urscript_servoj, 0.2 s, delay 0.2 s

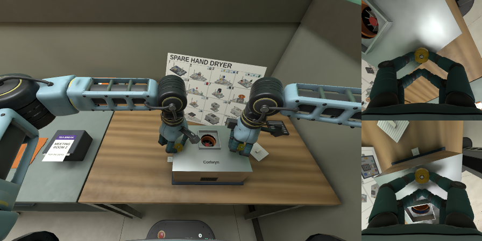R joints 107 58 -109 128 -86 81 83, 376 -190 956, 0 0 -100, -97 26 0, 22, tips 18 -19 130, 19 20 131, -19 5 126, -19 -5 126. L joints 92 24 -93 111 -89 87 -137, 383 23 956, 0 1 -100, -73 68 0, 20, tips 19 18 130, 19 -18 131, -19 -4 126, -19 4 126. Torso joints 698. Base. Camera 130 -1 1393, 63 1 -78, 1 -100 0
servoj([1.8644, 1.0178, -1.9109, 2.2290, -1.5040, 1.4102, 1.4432]) # right
rq_move(204) # right
set_thumb([0.018, -0.019, 0.130]) # right
set_index([0.019, 0.020, 0.131]) # right
set_middle([-0.019, 0.005, 0.126]) # right
set_ring([-0.019, -0.005, 0.126]) # right
servoj([1.6054, 0.4255, -1.6316, 1.9304, -1.5597, 1.5203, -2.3836]) # left
rq_move(209) # left
set_thumb([0.019, 0.018, 0.130]) # left
set_index([0.019, -0.018, 0.131]) # left
set_middle([-0.019, -0.004, 0.126]) # left
set_ring([-0.019, 0.004, 0.126]) # left
set_torso([0.698])
set_base([0.000, 0.000, 0.0000])

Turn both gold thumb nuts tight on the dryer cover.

servoj([1.8907, 1.0195, -1.9374, 2.1980, -1.4901, 1.3985, 1.9944]) # right
rq_move(240) # right
set_thumb([0.019, 0.021, 0.103]) # right
set_index([0.019, -0.033, 0.081]) # right
set_middle([-0.019, -0.032, 0.087]) # right
set_ring([-0.019, 0.033, 0.087]) # right
servoj([1.6071, 0.4243, -1.6307, 1.9293, -1.5563, 1.5238, -2.3772]) # left
rq_move(244) # left
set_thumb([0.019, -0.020, 0.105]) # left
set_index([0.018, 0.034, 0.078]) # left
set_middle([-0.019, 0.033, 0.087]) # left
set_ring([-0.019, -0.033, 0.087]) # left
set_torso([0.697])
set_base([0.000, 0.000, -0.0001])
